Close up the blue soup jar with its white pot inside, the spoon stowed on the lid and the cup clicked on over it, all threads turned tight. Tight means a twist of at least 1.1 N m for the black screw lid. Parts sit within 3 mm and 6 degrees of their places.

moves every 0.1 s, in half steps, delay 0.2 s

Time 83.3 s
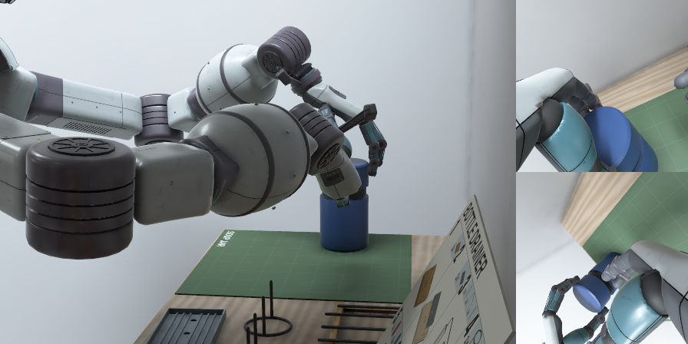C512 R535572620503481598531594517116t521490653i530626654m506626654e453556472 L541590660500600500400500505088t521497654i530388655m506389654e440577738

L500506500
hold
hold
L500506500
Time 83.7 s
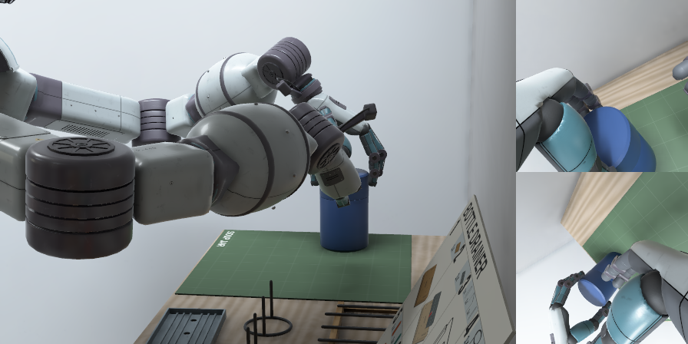C512 R535572620503481598531594517116t521490653i530626654m506626654e453556472 L541594660500600500400500505088t521497654i530388655m506389654e439580738

L500512500
L500518500
L500522500
L500528500
L500532500
L500534500
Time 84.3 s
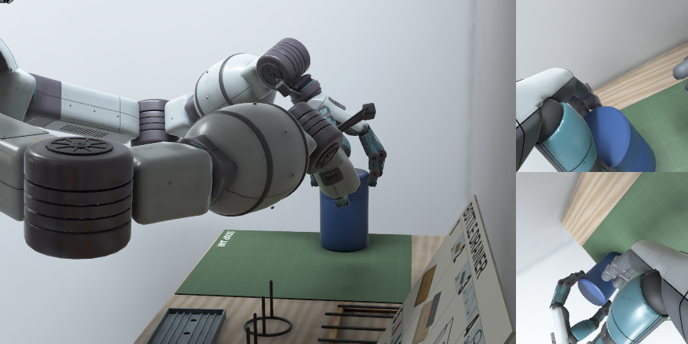C512 R534571619503481598531594517116t521490653i530626654m506626654e453556472 L541594660500600500400500505088t520497653i530388655m506389654e439580738

hold
hold
L502534500
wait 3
L502506500
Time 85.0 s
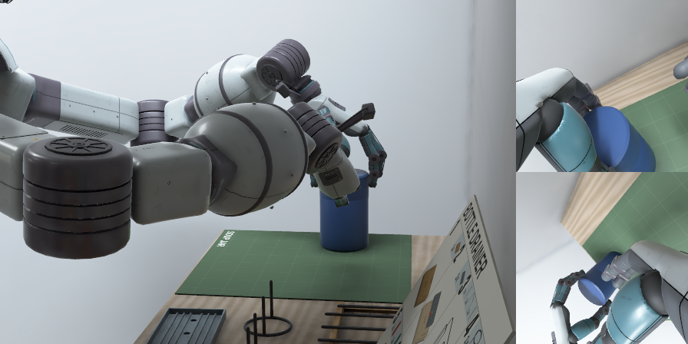C512 R534571619503481598531594517116t521490653i530626654m506626654e453556472 L541595660500600500400500505088t520497653i530388655m506389654e439581738

L500508500t502469499i500520500m500511500
Lt501490501i500507501m500504500
Lt499500500i500499500m500499500
Lt500501500
Li500499500
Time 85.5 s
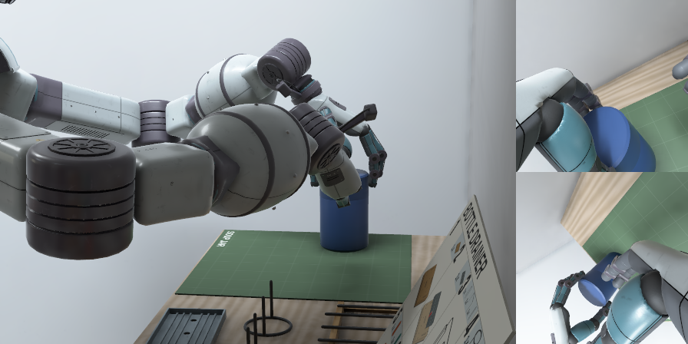C512 R535571620503481598531594517116t521490653i530626654m506626654e453556472 L541595660500600500400500505089t520498653i530387655m505389654e439580738

Lt500501500m501500500
Lt500502500i500498500m500498500
Lt501506500i500494500m500491500
Lt501507500i500494500m500489500
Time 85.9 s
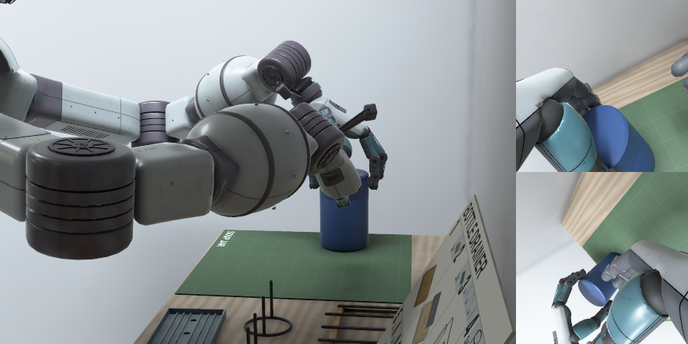C512 R535572620503481598531594517116t521490653i530626654m506626654e453556472 L541596660500600500400500505094t520500653i530385655m506387654e439581738

Lt501504500m500494500
L500494500t501500500
L500464500t501502500i499496500m500498500
L500428500t501504500i499495500m500496500
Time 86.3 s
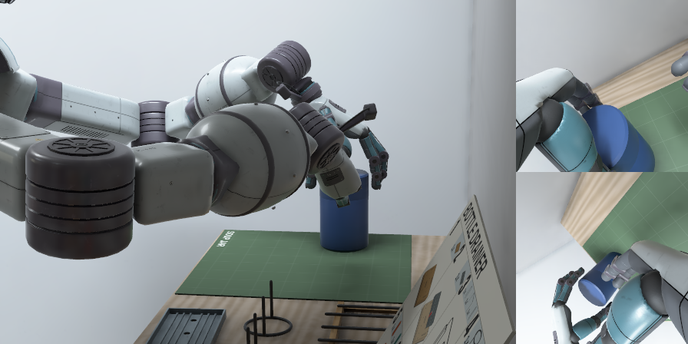C512 R535571620503481598531594517116t521490653i530626654m506626654e453556472 L541596660500600500400500505108t521506653i530379655m505377654e439581738

L500402500t500504500
L500396498i500499500e528442492
L500406500
L500424500
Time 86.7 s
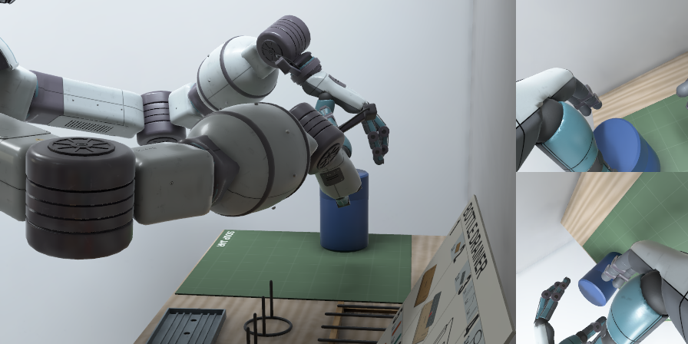C512 R535571619503481598531594517116t521490653i530626654m506626654e453556472 L541578660500600500400500505116t521510653i530374655m505374654e443572737

L500460500
L500484500
hold
hold
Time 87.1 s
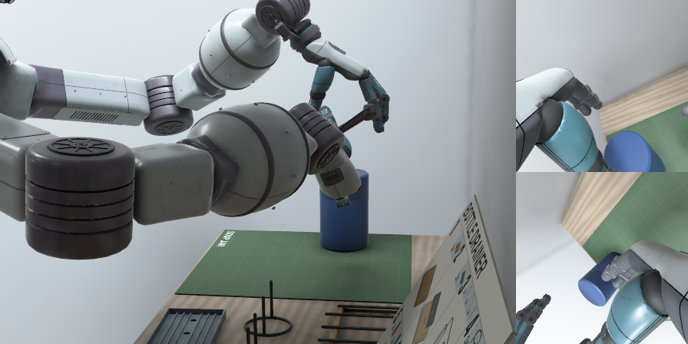C512 R535572619503481598531594517116t521490653i530626654m506626654e453556472 L541568660499600500400499505115t521510653i530374655m505374654e446567736

hold
hold
hold
hold
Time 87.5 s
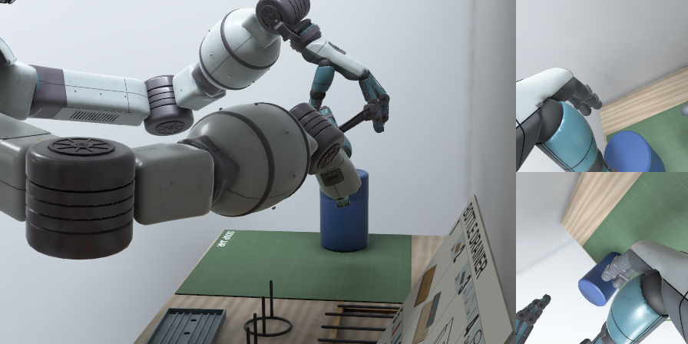C512 R535572620503481598531594517116t521490653i530626654m506626654e453556472 L541568660500600500400500505115t521510653i530374655m505374654e446567736

hold
hold
hold
hold
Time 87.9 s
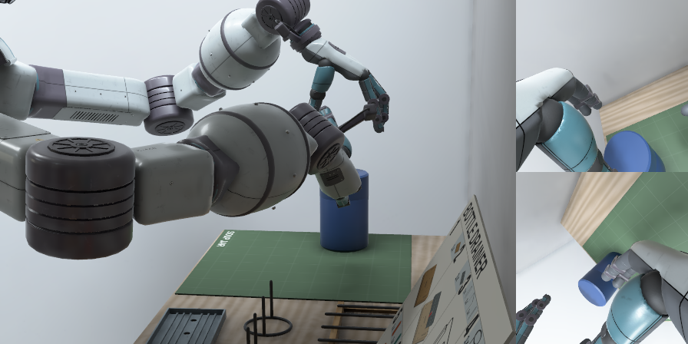C512 R535572620503481598531594517116t521490653i530626654m506626654e453556472 L541568660500600500400500505115t521510653i530374655m505374654e446567736

done
